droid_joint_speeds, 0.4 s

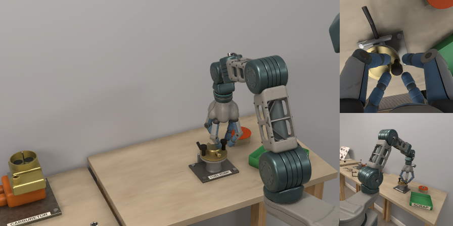R joints 3 23 20 97 0 62 146, 592 -180 112, 0 0 -100, -99 -14 0, 37, tips 0 -28 157, 28 0 158, 0 28 158, -28 0 158. Torso joints 590. Base. Camera -461 1125 1142, 62 -62 -48, -72 -69 -4

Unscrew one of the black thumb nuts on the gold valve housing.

[0.00, -0.01, 0.01, -0.01, 0.00, 0.01, -0.02, 0.86, 0.000, 0.015, 0.000, -0.014, 0.000, 0.000, 0.000, -0.014, 0.000, 0.013, 0.000, 0.000, 0.000, 0.000, 0.000, 0.000]
